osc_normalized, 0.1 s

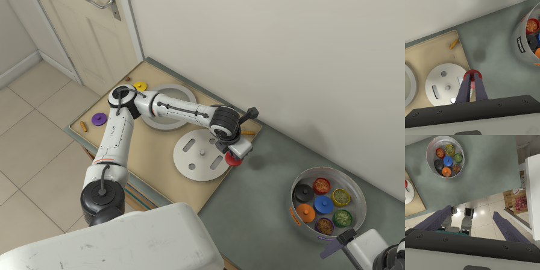R 416 -144 1155, 0 0 -100, 0 -100 0, 128. L 449 307 915, 22 6 -97, 26 -97 0, 12. Base. Camera 155 -80 1808, 22 48 -85, 89 -46 -3

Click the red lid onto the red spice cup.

[0.000, 0.000, 0.000, 0.000, 0.000, 0.000, -1.00, 0.110, -0.103, 0.016, 0.001, -0.002, -0.076, 0.99, 0.000, 0.000, 0.000]
